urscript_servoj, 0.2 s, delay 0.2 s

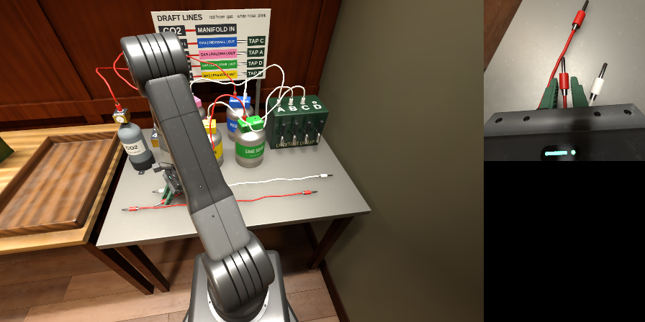R joints -28 50 94 48 51 49, 394 272 16, -31 49 -82, 85 53 0, 20. Torso joints 403. Base. Head -2 45. Camera -87 -2 697, 71 -3 -71, -4 -100 0
servoj([-0.4844, 0.8735, 1.6374, 0.8401, 0.8821, 0.8595])
rq_move(208)
set_torso([0.403])
set_base([0.000, 0.000, 0.0000])
set_head([-0.0431, 0.7856])

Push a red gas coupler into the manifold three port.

servoj([-0.4846, 0.8727, 1.6372, 0.8374, 0.8843, 0.8629])
rq_move(254)
set_base([0.000, 0.000, 0.0004])
